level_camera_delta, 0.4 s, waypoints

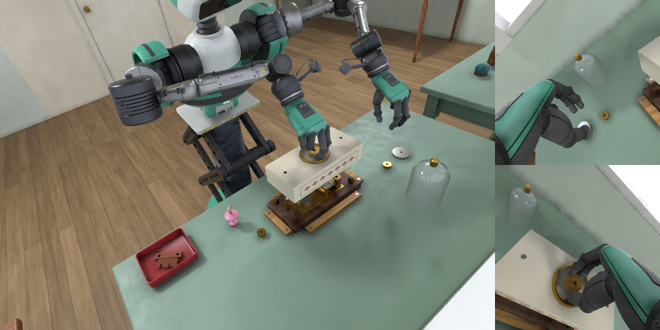R 93 489 603, 0 100 -1, 55 -1 -84, 22, tips 15 25 124, 25 62 125, 5 63 125, -10 43 56, -22 42 51. L 320 522 733, 0 100 0, -57 0 82, 30, tips 15 -25 124, 24 -69 126, 6 -69 125, -10 -40 66, -22 -39 59. Base. Camera 674, -11 64 76, 99 16 0

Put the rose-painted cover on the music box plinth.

R497546504500499501485t503528490i496484494m500487494r500500500l500500500 L500500500500500500501t500500500i500500500m500500500r500500500l500500500 B500500500
